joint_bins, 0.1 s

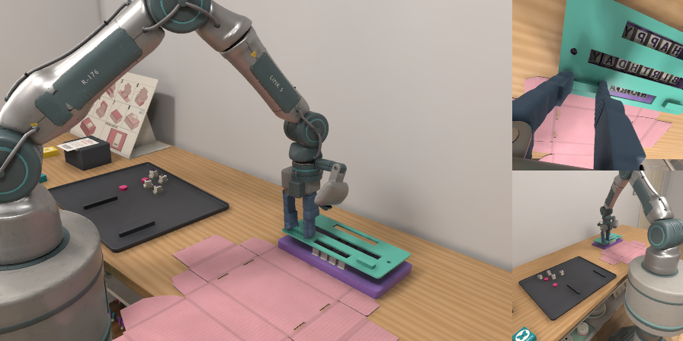R joints 15 45 95 -9 39 164, 602 -178 825, 1 -10 -99, 14 -98 10, 39. Torso joints 145. Base. Camera -66 -869 1371, 55 74 -38, 81 -59 2

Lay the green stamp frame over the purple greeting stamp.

128 129 127 128 127 128 0 128 128 128 128
